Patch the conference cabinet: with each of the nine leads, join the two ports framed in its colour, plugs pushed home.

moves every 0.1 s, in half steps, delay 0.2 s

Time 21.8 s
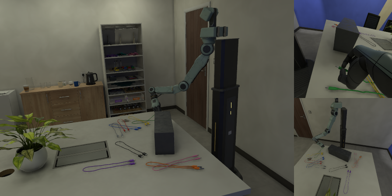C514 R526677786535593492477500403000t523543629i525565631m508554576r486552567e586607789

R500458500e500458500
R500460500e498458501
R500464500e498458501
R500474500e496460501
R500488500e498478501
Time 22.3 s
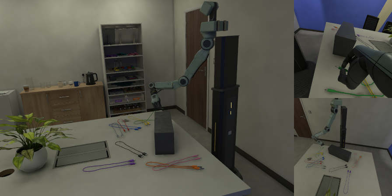C514 R526665786535593492477500403000t523543629i525565631m508554576r486552567e586595789

hold
hold
hold
hold
R502500499504502501500
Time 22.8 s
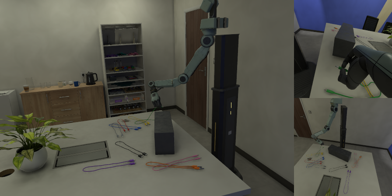C514 R526663786535593492477500403000t523543629i525565631m508554576r486552567e586593789

R502500499509504502500
R503496497515508502500
R503492495522514504500
R507490494526518505500
R508486493528520504500
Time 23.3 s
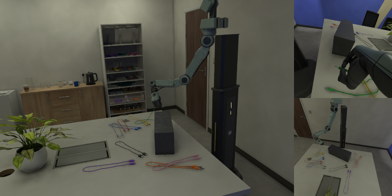C514 R527662785533594502468513406000t523543629i525565631m508554576r486552567e592597785

R510486491530520504500
R512490486528522502500
R515494481523528501500
R521496479517532501500t501513494
R521500479511534501500
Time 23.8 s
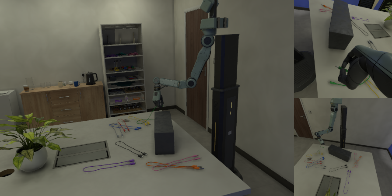C514 R529660783533593518450533420000t523543629i525565631m508554576r486552567e604603777

R522504481506534500500
R520508482504536499500
R518512484502536499500
R514512485500536500500
R514512485500536500500
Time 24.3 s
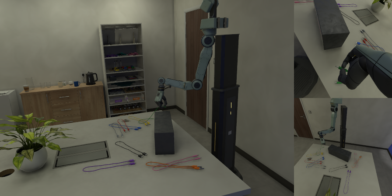C514 R536661777539592510424538447000t523543629i525565631m508554576r486552567e616606772

R517514487500536500500
R517514487500536500500
R516514485500536500500
R514514485501536502500
R514514485501536502500
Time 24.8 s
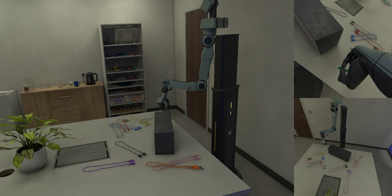C514 R540665773540592497411538473000t523543629i525565631m508554576r486552567e626608770

R517514487500536500500
R517514487501536502500
R514512485501536504500
R516514485500536506500
R516514485503536510500
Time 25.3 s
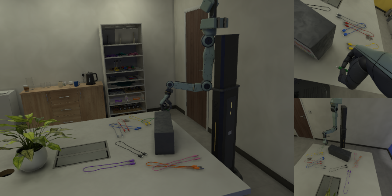C514 R544669768534592483407536509000t523543629i525565631m508554576r486552567e637609767

R515512487504534513500
R513510488505530517500
R513510488508528521500
R513510488511528524500
R512510486511528522500
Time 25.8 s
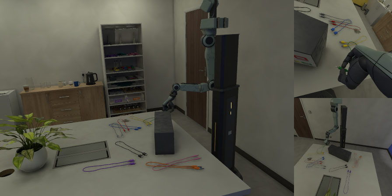C514 R547672764516597480410523536000t523543629i525565631m508554576r486552567e653607767

R514510485510528520500
R514512485507530517500
R514512485506532513500
R514510483505534509500
R513510481504536505500
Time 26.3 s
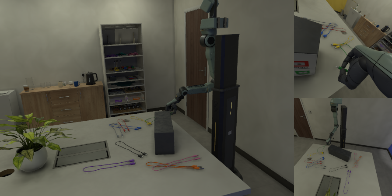C514 R550675761494599488421503562000t523543629i525565631m508554576r486552567e662605774

R513512481501538502500
R513512481500538500500
R513510480500538500500
R513510480500536500500
R513510480499536498500
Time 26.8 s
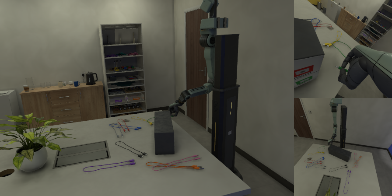C514 R553679755487599493451499587000t523543629i525565631m508554576r486552567e654607777

R513510480499538498500
R512508478498536501500
R512508476498536501500
R513510473499536504500
R514510471498534509500t500512494i503485490
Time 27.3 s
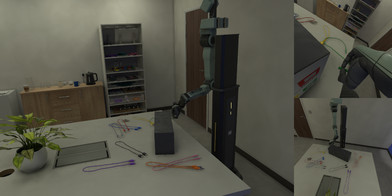C514 R557681750484599497481500598000t523543629i525565631m508554576r486552567e643608773

R518512463498532513500
R522516454499528517500
R522524441501520518500
R519532430501514516500
R513530440499508511500
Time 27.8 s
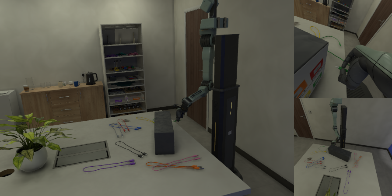C514 R561685738470595504509499600000t523543629i525565631m508554576r486552567e635609766

R508524458
R505516475498502501500
R502508487
hold
hold
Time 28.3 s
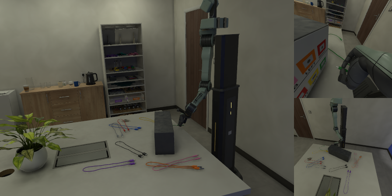C514 R563691728464593505514499599000t523543629i525565631m508554576r486552567e630608759

hold
hold
hold
hold
hold
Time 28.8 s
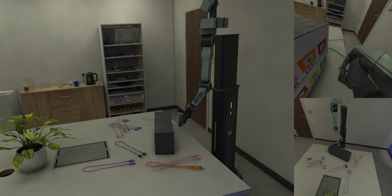C514 R563691728464593505513500599000t523543629i525565631m508554576r486552567e630608759

hold
hold
hold
hold
hold
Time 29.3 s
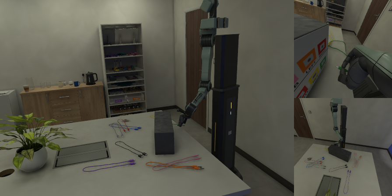C514 R563691728464593505513500599000t523543629i525565631m508554576r486552567e630608759

hold
hold
hold
hold
hold
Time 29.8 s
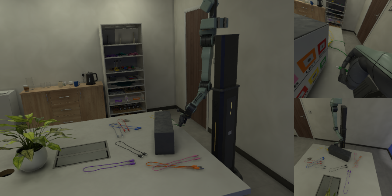C514 R563691728464593505513500599000t523543629i525565631m508554576r486552567e630608759

hold
hold
hold
hold
hold
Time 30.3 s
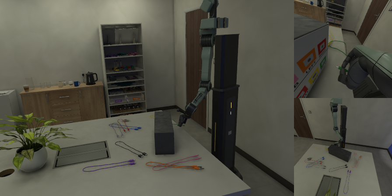C514 R563691728464593505513500599000t523543629i525565631m508554576r486552567e630608759

hold
hold
hold
hold
hold
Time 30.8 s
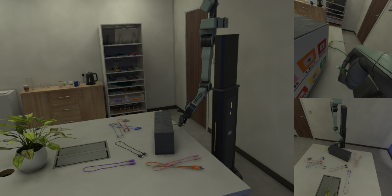C514 R563691728464593505513500599000t523543629i525565631m508554576r486552567e630608759

hold
hold
hold
hold
hold
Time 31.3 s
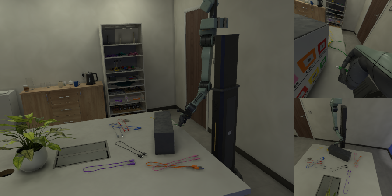C514 R563691728464593505513500599000t523543629i525565631m508554576r486552567e630608759

hold
hold
hold
hold
hold
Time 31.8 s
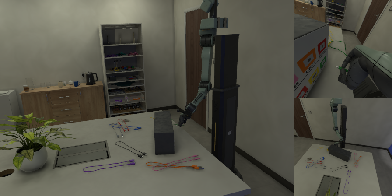C514 R563691728464593505513500599000t523543629i525565631m508554576r486552567e630608759

hold
hold
hold
hold
hold
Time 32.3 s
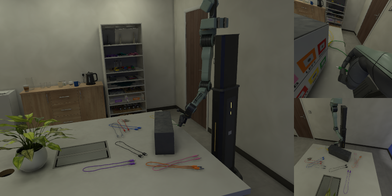C514 R563691728464593505513500599000t523543629i525565631m508554576r486552567e630608759

hold
hold
hold
hold
hold
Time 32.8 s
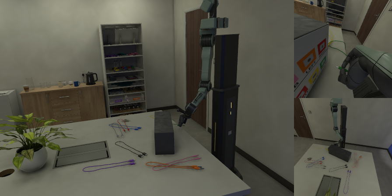C514 R563691728464593505513500599000t523543629i525565631m508554576r486552567e630608759

hold
R490500503500498500500
R480500504499494498500
R468500505499492498500
R460500506499490498500
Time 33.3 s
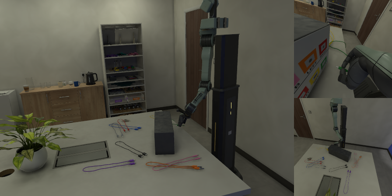C514 R560691728465594504510500599000t523543629i525565631m508554576r486552567e630608759

R464500504
R474500504
R485500500
R494500500
R496500501501500502500
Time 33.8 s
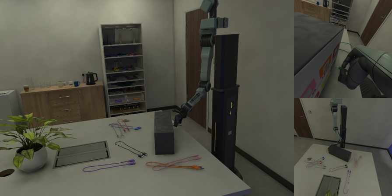C514 R553691729466594502507500600000t523543629i525565631m508554576r486552567e627608757

hold
hold
hold
hold
hold
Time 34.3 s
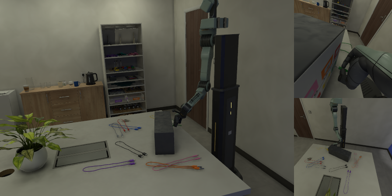C514 R552691729465594502507500600000t523543629i525565631m508554576r486552567e627608757

hold
hold
hold
hold
R500498500499502498500
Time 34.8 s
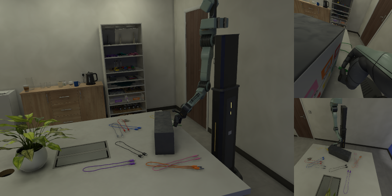C514 R552691729465594502507500600000t523543629i525565631m508554576r486552567e627608757

R498496499
R494498500499502498500
R494500500
R494500500
R494500502
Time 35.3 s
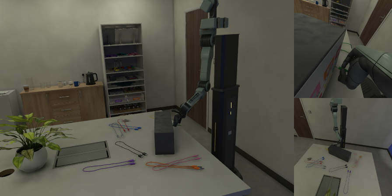C514 R552691729467594502508500600000t523543629i525565631m508554576r486552567e626607756

R494500502
R494500502
R496500501
hold
hold
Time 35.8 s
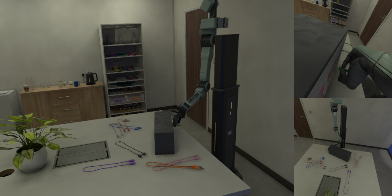C514 R550691729467594503508500600000t522543629i525565631m508554576r486552567e625607756

hold
hold
R496500499498502501500t501520489i505478483m500500501r501499501
R491500498498504501500t503527483i507472476
R489500499t503528483
R489500499498504501500r500500499
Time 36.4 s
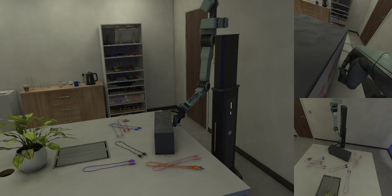C514 R550691729466594502509501600000t522543629i525564631m508554576r486552568e625607755

R490500501498504501500m500500499
R489498499498504501500
R487498500
R485498500
R484498501
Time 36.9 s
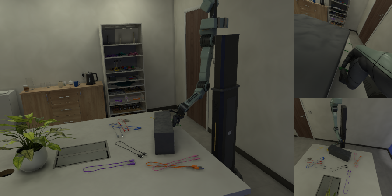C514 R548691729467594502512502599000t521544629i525565631m508554576r487551567e623607754

R485500500
hold
hold
R485498500
R484498501
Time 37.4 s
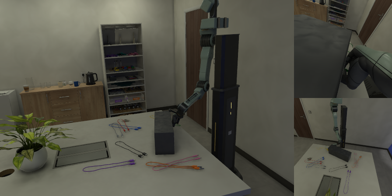C514 R547691729467594502512502599000t520544629i525565631m508554576r487551567e623607754

hold
Rt507528480i506473478
R494500500
R499500498t506522486i505478484
R499498498t501508496i501492495
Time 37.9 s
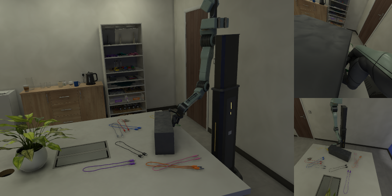C514 R547691729466594502512502599000t520544629i525565632m508554576r487551567e623607754

R501498498t500499500i499500500
R505488496t500499500i500501500
R511476495t500498500
R519458494500502500500i500500499
R526450496498504501500t501497500i500504499m500499503r500499503
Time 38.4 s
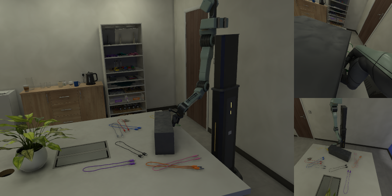C514 R548688728466594502513502599000t520543629i525566632m508554576r487551567e624607755

R523464506492508500500t501496500i499507499m500499507r500499506
R518484518488514501500t502497500m500501508r500499507
R515502529484520503500t502500500m500500507r500499507
R514512533478524502500m500500507r500499506
R513514536475524501500t501497500i500503500m500499505r500499504
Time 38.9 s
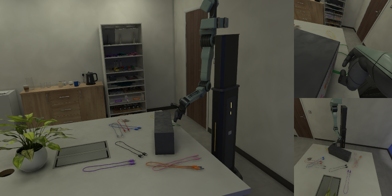C514 R553681730465594498521510597005t521539629i524573631m508553583r487550574e630608761

R511510536475524501500t500494500i499506500m500500503r500499503
R506506536473524502500
R504504536473524500500m500500501
R504502534475524499500
R500498534475522499500
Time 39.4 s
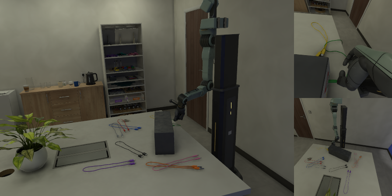C514 R556684741462591482545535583012t522534629i523579631m508553589r487548580e639608769

R498496534473522500500
R496496535473524500500
R496496535475524499500
R494496535475524499500
R492498536474524497500
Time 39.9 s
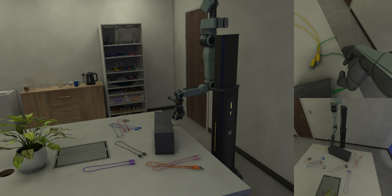C514 R555683748458585470560552562013t522534629i523579631m508552590r487548580e646608770

R491496534475524499500
R491496532475524499500
R491496534475524499500
R489498534475524499500
R489500533475524499500
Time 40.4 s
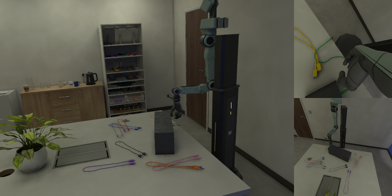C514 R553681758450577459572563531013t522534629i523579631m508552590r487548580e647608767

R491500532475524499500
R493500531477526499500
R493500531477526499500
R494502529477526499500
R496506528477526499500
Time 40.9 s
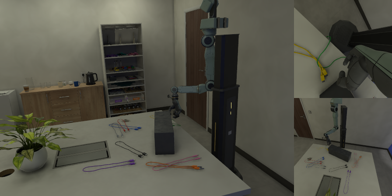C514 R550680766440566455575566497013t522534629i523579631m508552590r487548580e643608765

R498506528477526501500
R502506529477526501500
R506506527475526501500
R510506526475526501500
R512506526477526501500
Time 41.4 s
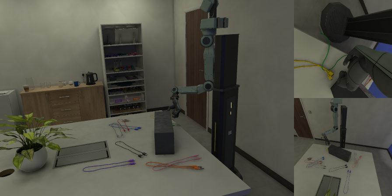C514 R549681775429556457571560463013t522534629i523579631m508552590r487548580e640608765

R516506525477526501500
R522504525475526501500
R526500524475524501500
R526498526475524499500
R529496527475524499500
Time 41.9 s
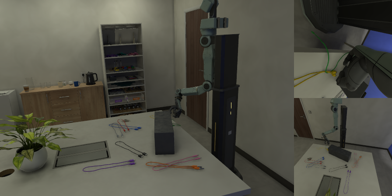C514 R554682783418545465555547431013t522534629i523579631m508552590r487548580e640608764

R531494526475524499500
R532496524475526499500
R533498526477526499500
R535508525477526499500
R535520527477526499500
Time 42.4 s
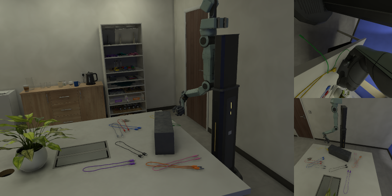C514 R561681790411538474538529412013t522534629i523579631m508552590r487548580e639608763

R537530527479526498500
R539534526479526498500
R540534523480526497500
R535528521484522496500
R527520513491516497500
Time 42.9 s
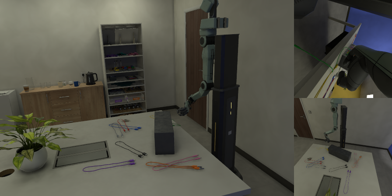C514 R572687798407534490514507401013t522534629i523579631m508552590r487548580e636609768

R517514508495510497500
R509508502497504497500
hold
hold
hold
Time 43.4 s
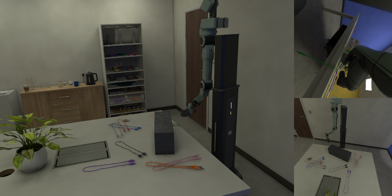C514 R577691801407536497503500400013t522534629i523579631m508552590r487548580e636608771

R500502500
R500510500e500510500
R498520501e499520498
R498528501e501530498
R500536500e500536500
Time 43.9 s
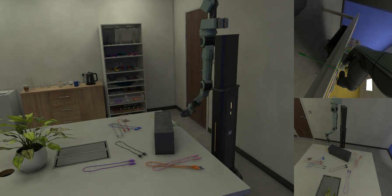C514 R577694801407536497503500400013t522534629i523579631m508552590r487548580e636611771

R500546500e499540504
R500550500e498540509
R500544500e499540504
R501542502e501540502
R500542500e500540500
